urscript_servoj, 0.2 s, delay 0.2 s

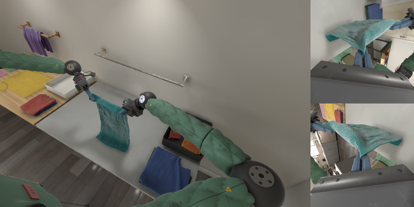R joints 111 49 -113 120 -46 45 21, 633 -53 371, -16 69 -71, 39 -62 -68, 4. L joints 110 61 -111 119 -44 56 13, 635 168 371, -18 -68 -71, -40 -61 68, 4. Torso joints 733. Base. Camera 202 -422 1011, 66 26 -70, 45 -89 9
servoj([1.9376, 0.8632, -1.9697, 2.0914, -0.7961, 0.7839, 0.3686]) # right
rq_move(246) # right
servoj([1.9192, 1.0597, -1.9458, 2.0750, -0.7746, 0.9740, 0.2257]) # left
rq_move(246) # left
set_torso([0.733])
set_base([0.000, 0.000, 0.0000])

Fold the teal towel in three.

servoj([1.8657, 0.8295, -1.9613, 1.9983, -0.7991, 0.7928, 0.3018]) # right
rq_move(241) # right
servoj([1.8536, 1.0098, -1.9451, 1.9825, -0.7759, 0.9652, 0.1603]) # left
rq_move(241) # left
set_torso([0.732])
set_base([0.000, 0.000, 0.0004])
